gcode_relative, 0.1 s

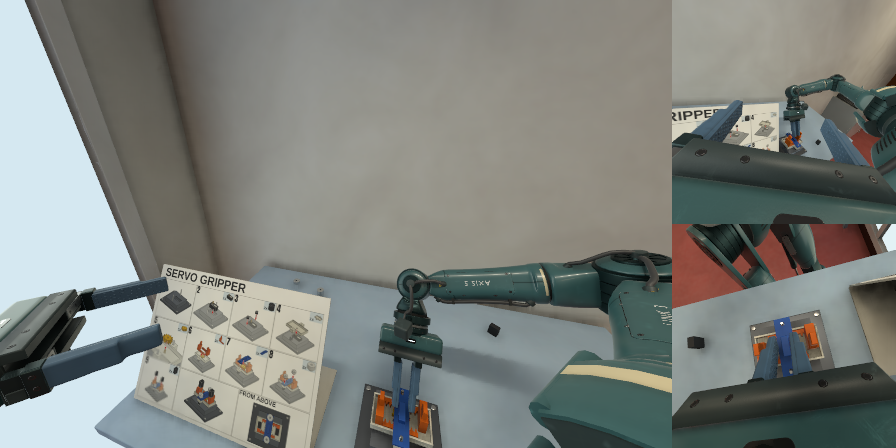R 276 -276 902, -43 44 -79, 71 70 0, 18. L 400 49 1164, 8 -99 -7, -99 -9 12, 110. Base. Camera 111 -44 1361, 81 -44 -39, -48 -88 0

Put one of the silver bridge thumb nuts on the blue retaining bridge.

T1 G91 G1 X12.1 Y-0.3 Z14.9 A-0.1 B-0.2 C-1.6 S20.6
